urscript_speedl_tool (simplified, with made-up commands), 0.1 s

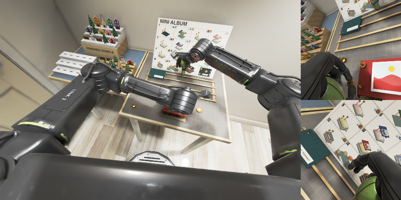R 179 453 509, 0 100 -1, -9 1 100, 74, tips 15 2 125, 24 91 126, 6 91 125, -10 40 66, -21 39 60. L 79 467 275, 0 100 0, 30 0 -95, 3, tips 18 -33 106, 18 -58 108, 7 -45 63, -10 -43 56, -22 -41 51. Base. Head 5 57. Camera 547, 0 84 55, 100 0 0

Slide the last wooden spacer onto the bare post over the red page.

right: speedl(in_tool([0.000, 0.000, 0.000, 0.00, 0.00, 0.00]), a=5)
right: rq_move(59)
right: set_thumb([0.000, 0.000, 0.000])
right: set_index([0.000, 0.000, 0.000])
right: set_middle([0.000, 0.000, 0.000])
right: set_ring([0.000, 0.000, 0.000])
right: set_little([0.000, 0.000, 0.000])
left: speedl(in_tool([0.009, 0.004, 0.025, 0.00, 0.00, 0.00]), a=5)
left: rq_move(255)
left: set_thumb([0.000, 0.000, 0.000])
left: set_index([0.000, 0.000, 0.000])
left: set_middle([0.000, 0.000, 0.000])
left: set_ring([0.000, 0.000, 0.000])
left: set_little([0.000, 0.000, 0.000])
set_base([0.000, 0.000, 0.00])
set_head([0.00, 0.00])
